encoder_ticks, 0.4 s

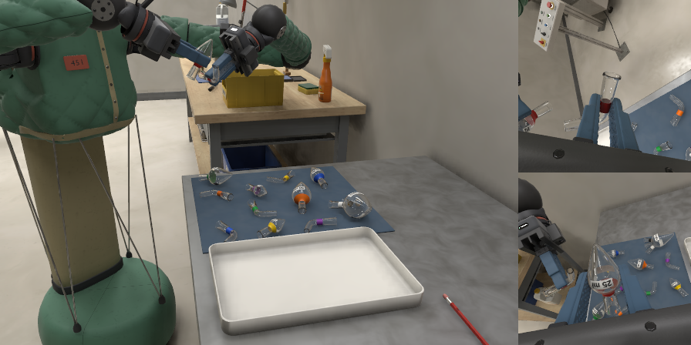R joints 93 54 -80 118 -73 40 1, 727 -62 360, 27 83 -49, 90 -40 -18, 35. L joints 76 50 -65 118 120 -58 61, 652 41 295, -12 -83 -54, -7 55 -83, 13. Torso joints 655. Camera 1406 -650 488, -61 69 -39, 75 66 0
3103,2666,1142,3392,1216,2507,2054,35,2908,2618,1308,3392,3414,1386,2740,13,655

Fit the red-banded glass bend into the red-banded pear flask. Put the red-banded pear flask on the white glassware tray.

3082,2681,1206,3393,1311,2432,2136,0,2862,2595,1364,3399,3492,1500,2789,0,656
